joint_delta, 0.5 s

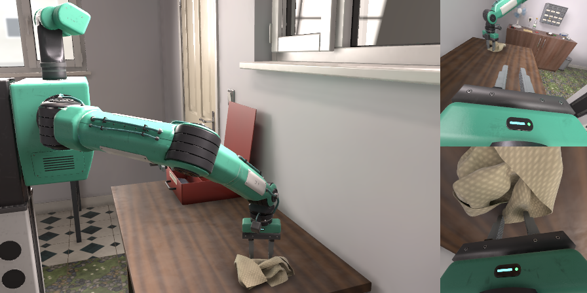R joints 86 50 -119 89 88 -58 155, 594 -354 14, 0 0 -100, -91 41 0, 44. L joints 25 61 -51 122 134 -38 -83, 416 110 192, 1 -98 -18, -100 -1 0, 26. Torso joints 686. Base. Camera 130 -1332 618, 32 92 -23, 94 -33 -2

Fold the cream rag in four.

R499501500503498500503483 L500500500500500500500500 B500500500
